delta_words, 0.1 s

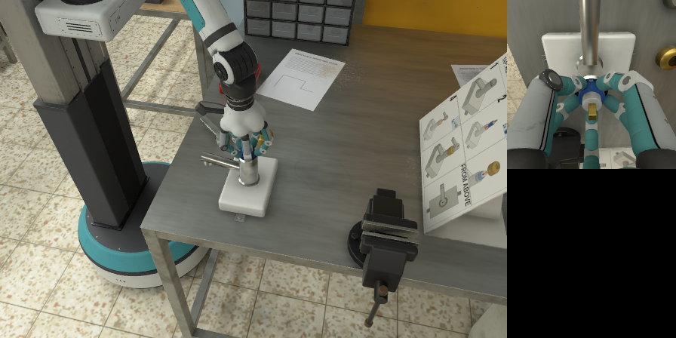R -31 730 723, 6 100 2, 92 -7 38, 33, tips 0 -24 146, 23 -8 146, 15 20 146, -14 20 146, -23 -7 146. Base. Camera 878, -2 74 67, 100 2 0

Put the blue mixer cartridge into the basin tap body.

R up 2 open 1t500501500i501500499m499500499r499501499l499500499
